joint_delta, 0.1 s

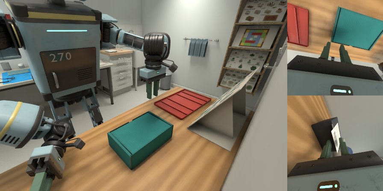R joints 93 30 -129 95 -1 -96 46, 570 -297 75, 85 -50 -18, 16 -9 98, 26. L joints 88 31 -69 92 74 -102 55, 516 164 182, 0 1 -100, -2 -100 -1, 30. Torso joints 478. Base. Camera 854 -231 442, -63 63 -45, 71 71 1

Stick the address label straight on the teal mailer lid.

R497503506497496505495489 L499500500499500500499500 B500500500
